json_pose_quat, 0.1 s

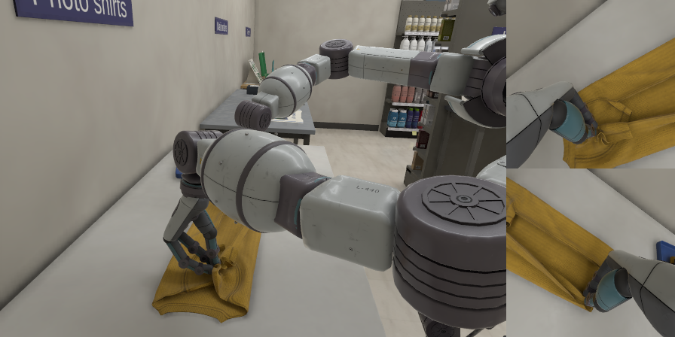R 713 -158 35, -50 2 -87, 87 -5 -50, 0, tips 20 47 154, 29 59 154, 7 61 155. L 778 181 41, -51 2 -86, -86 -9 50, 0, tips 20 -48 153, 29 -59 154, 5 -61 155. Base. Camera 643 790 494, 7 -93 -36, -100 -9 3
{"right": {"position": [0.713, -0.158, 0.035], "rotation": [0.185, -0.701, -0.664, 0.180], "gripper": 0.000, "thumb": [0.020, 0.047, 0.154], "index": [0.029, 0.059, 0.154], "middle": [0.007, 0.061, 0.155]}, "left": {"position": [0.778, 0.181, 0.041], "rotation": [0.168, 0.711, -0.652, -0.202], "gripper": 0.000, "thumb": [0.020, -0.048, 0.153], "index": [0.029, -0.059, 0.154], "middle": [0.005, -0.061, 0.155]}, "base": [0.000, 0.000, 0.000]}

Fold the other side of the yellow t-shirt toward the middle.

{"right": {"position": [0.714, -0.158, 0.035], "rotation": [0.172, -0.705, -0.667, 0.169], "thumb": [0.025, 0.079, 0.140], "index": [0.028, 0.042, 0.146], "middle": [0.007, 0.052, 0.149]}, "left": {"position": [0.780, 0.181, 0.040], "rotation": [0.157, 0.713, -0.656, -0.189], "thumb": [0.025, -0.078, 0.141], "index": [0.029, -0.042, 0.146], "middle": [0.007, -0.052, 0.149]}}
